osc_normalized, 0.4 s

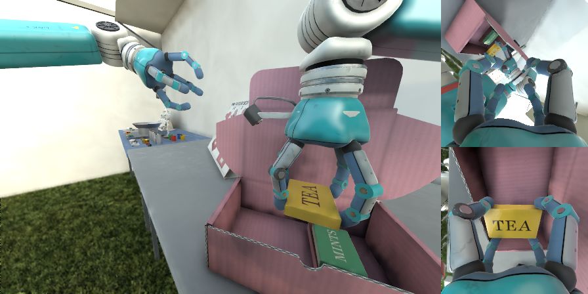R 369 -73 111, -2 1 -100, 47 -88 -1, 78, tips 0 -48 123, 47 0 123, 0 43 123, -43 0 123. L 483 136 265, -8 -88 -48, 99 -10 2, 52, tips 0 33 123, 33 0 123, 0 -33 123, -33 0 123. Base. Head 10 14. Camera 170 17 226, 95 17 -25, 18 -98 0

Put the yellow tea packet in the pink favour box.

[0.107, 0.235, -0.025, -0.026, -0.034, 0.083, 0.00, 0.000, 0.000, 0.000, 0.000, 0.000, 0.000, 0.000, 0.000, 0.000, -0.007, 0.000, 0.004, 0.000, 0.000, 0.000, 0.000, 0.000, 0.000, 0.16, 0.000, 0.000, 0.000, 0.000, 0.000, 0.000, 0.000, 0.000, 0.000, 0.000, 0.000, 0.000, 0.000, 0.000, 0.000, 0.000, 0.000]
